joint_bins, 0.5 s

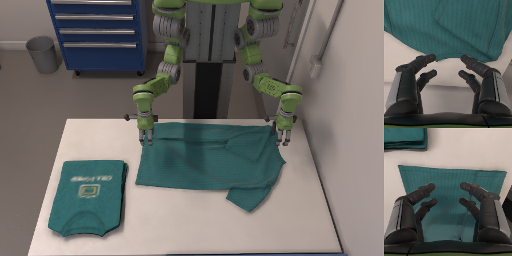R joints 19 -38 72 84 114 156 -85, 383 -298 120, 5 0 -100, -100 0 -5, 47, tips 18 -32 147, 18 31 147, -18 31 147, -18 -31 147. L joints 19 -39 74 83 116 154 97, 384 297 122, 6 0 -100, -100 -1 -6, 47, tips 19 32 147, 18 -32 147, -18 -31 147, -18 31 147. Torso joints 722. Base. Camera 1395 -152 1336, -66 3 -75, 2 100 3

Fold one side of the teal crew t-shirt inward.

124 154 121 107 128 127 135 91 128 129 128 128 127 128 128 127 128 128 129 128 104 163 121 97 127 127 152 95 128 128 128 128 128 128 128 128 128 128 128 128 129 128 128 128
